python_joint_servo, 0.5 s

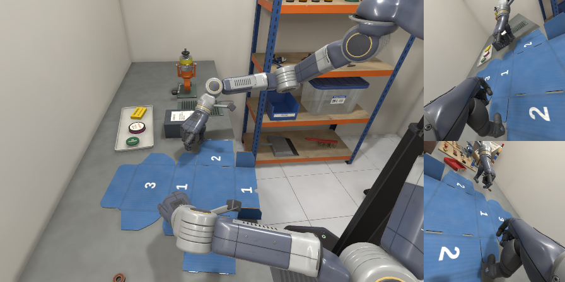R joints 43 51 -71 62 89 -56 -61, 588 -152 47, 10 19 -98, 49 85 21, 28, tips 16 17 106, 16 76 108, 6 44 74, -10 40 66, -21 39 60. L joints 40 45 -58 63 78 -62 -61, 587 154 48, 10 -18 -98, -49 85 -20, 27, tips 16 -18 107, 16 -76 107, 6 -44 74, -10 -40 66, -22 -39 59. Torso joints 608. Base. Camera 487 532 616, 4 -79 -61, -100 -6 1
right.servo_j([0.749, 0.891, -1.237, 1.082, 1.558, -0.973, -1.066])
right.gripper.move(0.028)
right.move_thumb(0.016, 0.017, 0.106)
right.move_index(0.016, 0.076, 0.108)
right.move_middle(0.006, 0.044, 0.074)
right.move_ring(-0.010, 0.040, 0.066)
right.move_little(-0.021, 0.039, 0.060)
left.servo_j([0.691, 0.785, -1.006, 1.096, 1.363, -1.088, -1.066])
left.gripper.move(0.027)
left.move_thumb(0.016, -0.018, 0.107)
left.move_index(0.016, -0.076, 0.107)
left.move_middle(0.006, -0.044, 0.074)
left.move_ring(-0.010, -0.040, 0.066)
left.move_little(-0.022, -0.039, 0.059)
torso.move(0.608)
base.move(0.000, 0.000, 0.000)

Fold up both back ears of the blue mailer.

right.servo_j([0.597, 0.927, -1.132, 0.779, 1.660, -0.976, -1.285])
right.move_index(0.017, 0.076, 0.107)
right.move_middle(0.007, 0.044, 0.074)
right.move_little(-0.021, 0.039, 0.059)
left.servo_j([0.558, 0.859, -0.924, 0.795, 1.468, -1.049, -1.271])
left.move_thumb(0.017, -0.018, 0.107)
left.move_ring(-0.010, -0.041, 0.066)
